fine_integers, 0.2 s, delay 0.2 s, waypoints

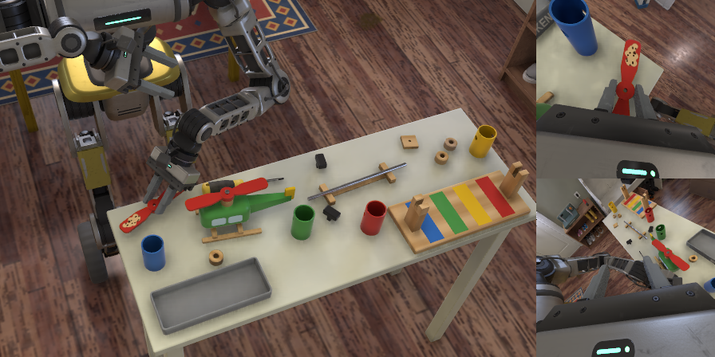R 291 45 364, 16 81 -56, 89 -37 -27, 60. L 351 -22 46, 28 -57 -77, -90 -43 0, 31. Base. Camera 1232 -174 1308, -55 27 -79, 36 93 7
29135,4499,36364,-19874,-11303,-7954,5959,35144,-2170,4569,22535,-14179,8076,3069,0,0,0

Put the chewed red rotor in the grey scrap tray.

29137,4498,36365,-19873,-11311,-7942,5959,38403,-2213,11336,22538,-14169,8075,2069,-45,0,-1
